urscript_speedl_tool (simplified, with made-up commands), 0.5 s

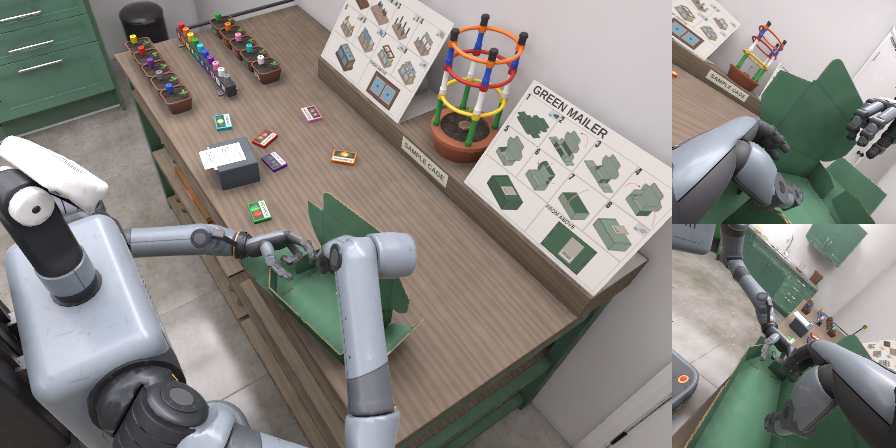R 21 838 584, -3 100 4, -58 -5 81, 56, tips 17 11 124, 27 83 124, 6 83 124, -13 40 67. L -65 944 693, 68 18 -71, -73 17 -66, 50, tips 18 -14 124, 27 -80 125, 6 -79 125, -13 -40 67. Base. Camera 1819, 2 75 66, 100 -2 0

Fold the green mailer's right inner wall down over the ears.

right: speedl(in_tool([-0.026, -0.228, -0.018, -0.44, 0.01, -0.12]), a=5)
right: rq_move(105)
right: set_thumb([0.000, 0.000, 0.000])
right: set_index([0.000, 0.000, 0.000])
right: set_middle([0.000, 0.000, 0.000])
right: set_ring([0.000, 0.000, 0.000])
left: speedl(in_tool([0.000, 0.000, 0.000, 0.00, 0.00, 0.00]), a=5)
left: rq_move(121)
left: set_thumb([-0.002, -0.001, -0.002])
left: set_index([0.000, 0.000, 0.000])
left: set_middle([0.000, -0.002, 0.000])
left: set_ring([0.000, 0.000, 0.000])
set_base([0.000, 0.000, 0.000])
